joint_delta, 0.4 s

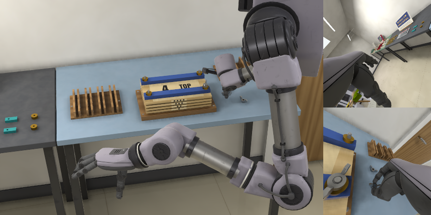R joints -30 18 91 -19 -74 117, 172 -493 46, 0 1 -100, -20 -98 -1, 4, tips 14 32 124, 21 59 125, 5 44 68, -11 40 59, -27 38 55. L joints -20 18 130 0 -50 0, 432 342 310, 41 23 -89, -91 21 -36, 96, tips 15 12 123, 26 -105 124, 5 -106 125, -16 -106 122, -40 -102 103. Torso joints 658. Base. Camera 62 1276 1264, 17 -79 -59, -98 -19 -3

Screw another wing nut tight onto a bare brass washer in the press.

R496499513498490492496t502506499i499494498m500501497r500501498l500501498 B500500500
